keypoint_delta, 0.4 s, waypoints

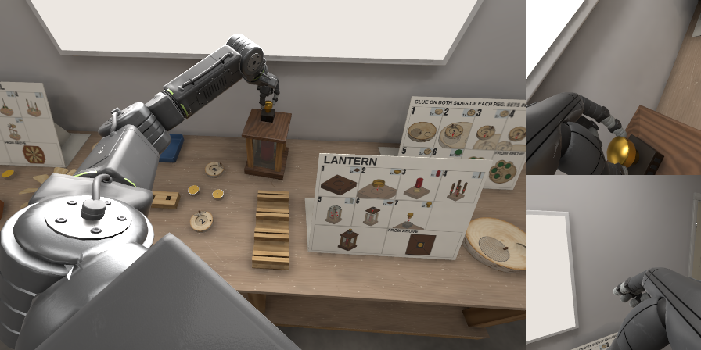R 452 -39 144, -31 62 72, 73 -33 60, 81, tips 13 -10 103, 18 89 104, 3 89 105, -11 90 102, -24 88 86. L 16 437 635, -3 100 0, -56 -2 -83, 12, tips 5 -21 105, 22 -54 106, 5 -38 58, -8 -35 52, -18 -33 47. Base. Head 39 51. Camera 706, 0 78 63, 100 0 0

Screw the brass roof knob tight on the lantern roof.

R500500500 L499499501505501502500501495t493499500i507500500m500500499r500500500l501500499 B500500500 E500500
